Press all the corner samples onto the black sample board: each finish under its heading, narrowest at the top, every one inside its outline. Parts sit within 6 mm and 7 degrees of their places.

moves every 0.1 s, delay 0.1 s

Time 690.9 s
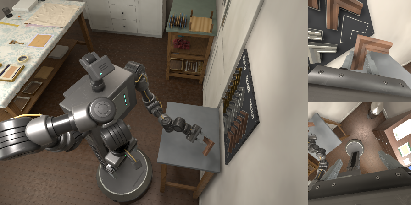C552 R472684322500600500446500416110e408620315 L586792400587535466451560437035e495795474

L531486495494500470500
L528489495495500471500
L523494496496500476500
L517497497497500482500
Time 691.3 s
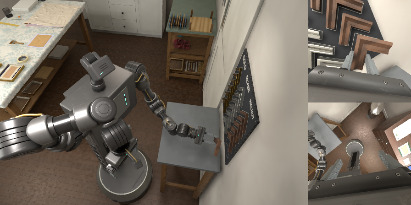C552 R472684322500600500446500416110e408620315 L599787398593494465479570432035e499793475

L509499499498500490500
hold
hold
hold
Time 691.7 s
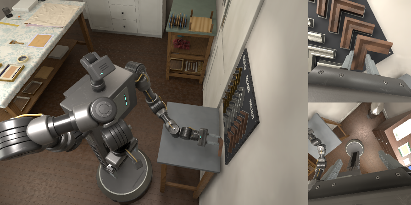C552 R472684322500600500446500416110e408620315 L602786397592482465487570430035e502793472

hold
L510501499
L519501497501500500500
L521500497
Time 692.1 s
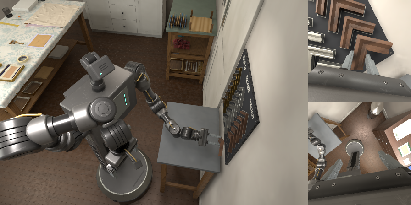C552 R472684322500600500446500416110e408620315 L604787397592482465488571430035e503792472

L518500497
L512500498
L507500499
L503499500
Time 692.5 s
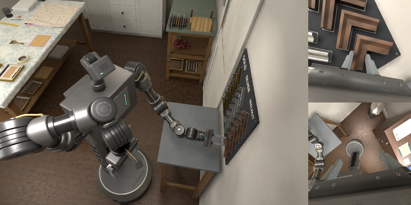C552 R472684322500600500446500416110e408620315 L611787396592482465488571431035e508790469

hold
L500500500
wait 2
L501500500500500500509
L502500499
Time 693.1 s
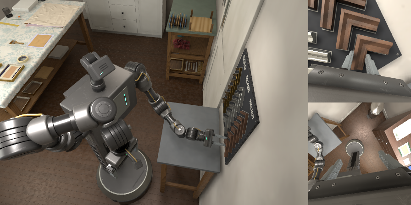C552 R472684322500600500446500416110e408620315 L612787396592482465487571431035e508790468

L502500499
L502500500
L502500500
L503499500
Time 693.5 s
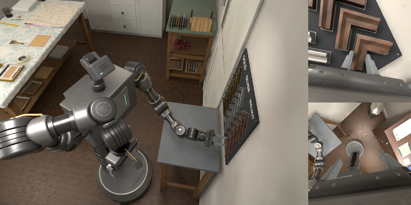C552 R472684322500600500446500416110e408620315 L612787396592482465487571431036e509790468

L503499500500500500509
hold
hold
hold
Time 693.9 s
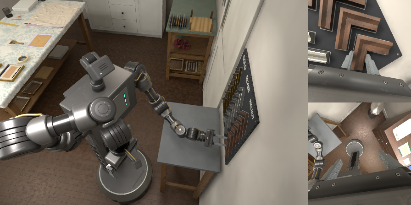C552 R472684322500600500446500416110e408620315 L613787396592482465487571431036e509790468

hold
L501499500500499500510
L501499500500499500508
hold
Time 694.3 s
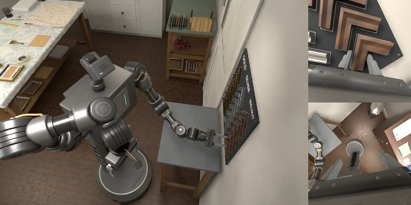C552 R472684322500600500446500416110e408620315 L613787396592482465488571431046e509790467

L500500500
hold
hold
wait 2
L486500503
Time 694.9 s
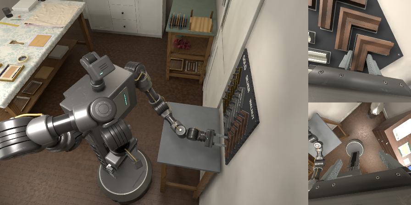C552 R472684322500600500446500416110e408620315 L613787396592482465488571431044e509790467

L471500507
L459500516
L455499525
L452500530
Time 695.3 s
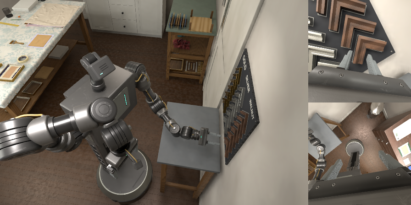C552 R472684322500600500446500416110e408620315 L601787400592483465487571431044e502792473

L453500530
L460500526
L468500520e479499527
L478499514e486498519
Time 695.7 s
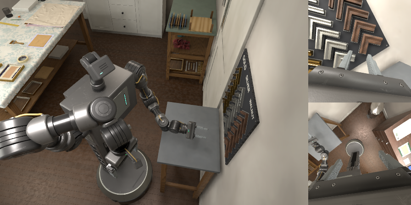C552 R472684323500600500446500416110e408620315 L583787411592483465487571431044e488795487

L486499509
L493500505
hold
hold
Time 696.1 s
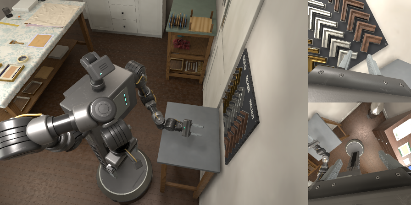C552 R472684322500600500446500416110e408620315 L578786415592482465488571431044e484794493

hold
hold
hold
hold
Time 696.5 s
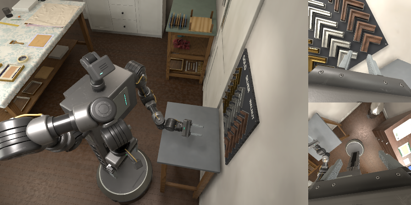C552 R472684322500600500446500416110e408620315 L578787415592482465488571431044e484794493

hold
hold
hold
hold
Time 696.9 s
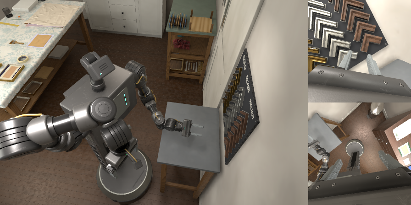C552 R472684322500600500446500416110e408620315 L578787415592482465488571431044e484794493

done
